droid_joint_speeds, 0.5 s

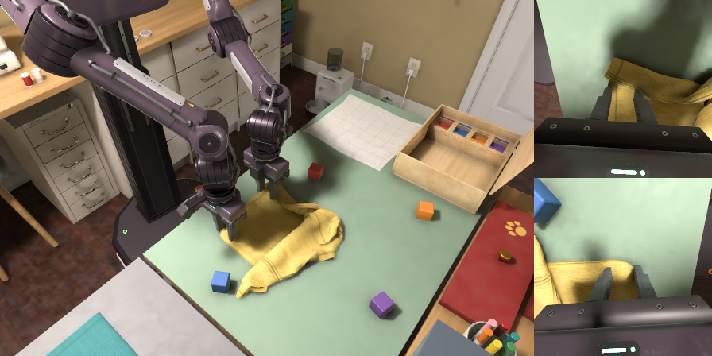R joints 76 0 -128 48 -50 11 49, 556 -62 19, 3 1 -100, -99 -14 -3, 33. L joints 22 0 -16 64 -45 -82 -23, 524 92 23, 2 0 -100, 99 14 2, 33. Torso joints 854. Base. Camera 1040 -333 759, -54 44 -72, 64 77 -1

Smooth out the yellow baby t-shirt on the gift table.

[-0.03, -0.03, -0.01, -0.06, 0.01, 0.00, -0.01, 0.79, 0.01, 0.02, 0.02, -0.04, -0.01, 0.03, -0.03, 0.70, 0.000, 0.000, 0.000, 0.000]
